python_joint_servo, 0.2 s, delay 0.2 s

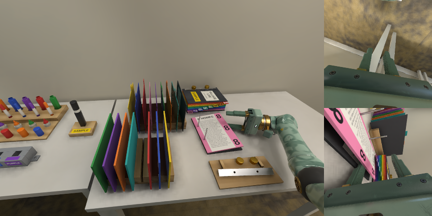R joints 44 36 11 42 142 -114 31, 577 -414 905, 48 87 -13, 1 14 99, 65. L joints -16 6 -13 119 38 -95 39, 294 149 662, 19 -22 -96, 8 97 -21, 28. Torso joints 288. Base. Head -12 37. Camera 171 -19 1337, 78 -17 -61, -21 -98 0
right.servo_j([0.760, 0.632, 0.187, 0.736, 2.484, -1.990, 0.533])
right.gripper.move(0.065)
left.servo_j([-0.272, 0.106, -0.232, 2.079, 0.665, -1.656, 0.681])
left.gripper.move(0.028)
torso.move(0.288)
base.move(0.000, 0.000, 0.000)
head.move(-0.214, 0.649)

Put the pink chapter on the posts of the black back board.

right.servo_j([0.752, 0.699, 0.173, 0.765, 2.508, -2.040, 0.591])
right.gripper.move(0.057)
